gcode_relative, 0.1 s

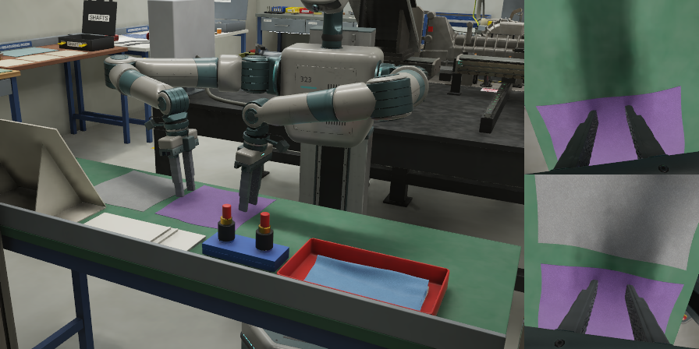R 427 -331 33, 1 12 -99, -99 14 0, 46. L 458 -126 32, -2 -12 -99, 99 -14 0, 45. Base. Camera 1837 370 645, -89 -30 -34, -32 95 1

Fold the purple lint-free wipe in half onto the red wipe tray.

T1 G91 G1 X-0.2 Y0.5 Z-4.2
T2 G91 G1 X-0.3 Y-0.1 Z-3.9 A-0.2 B0.2 C-0.3 S45.5
